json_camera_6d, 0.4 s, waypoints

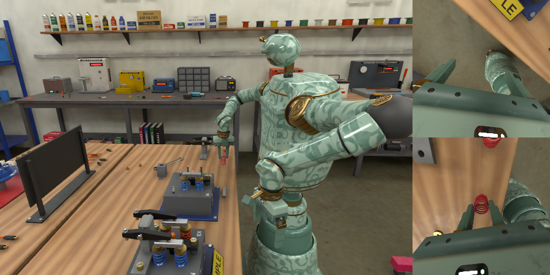R 97 107 1426, 1 94 35, 98 -7 17, 33. L 184 278 755, 1 94 35, -31 -33 89, 110. Base. Camera 661, -1 -94 -35
{"right": {"position": [0.097, 0.107, 1.426], "rotation": [-0.181, -0.339, 0.923, 0.983, -0.074, 0.165], "gripper": 0.033}, "left": {"position": [0.184, 0.278, 0.755], "rotation": [-0.950, 0.119, -0.288, -0.311, -0.329, 0.891], "gripper": 0.110}, "base": [0.000, 0.000, 0.000]}

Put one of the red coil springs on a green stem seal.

{"right": {"position": [0.024, 0.073, 1.278], "rotation": [-0.182, -0.338, 0.923, 0.983, -0.075, 0.166], "gripper": 0.023}, "left": {"position": [0.183, 0.278, 0.754], "rotation": [-0.950, 0.120, -0.288, -0.311, -0.330, 0.891], "gripper": 0.110}, "base": [0.000, 0.000, 0.000]}
